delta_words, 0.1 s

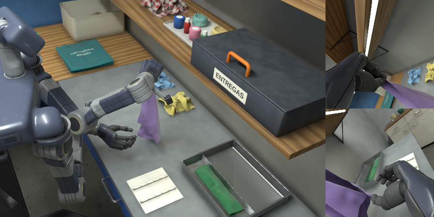R -92 982 1077, 92 22 33, 33 1 -94, 34, tips 15 23 124, 21 71 125, 4 71 126, -12 72 122, -28 74 109. L -11 739 1146, -13 71 70, -45 58 -68, 0, tips 14 -44 124, 22 -49 125, 5 -48 126, -13 -46 122, -28 -49 109. Base. Camera 1126, 2 62 79, 100 -4 0

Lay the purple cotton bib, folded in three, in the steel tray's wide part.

R left 3 away 6 cw 3 open 1t500500500i500500500m500500500r500500500l500500500 L right 0 open 1t505470484i496517492m500511494r500499500l501499500 B500500500
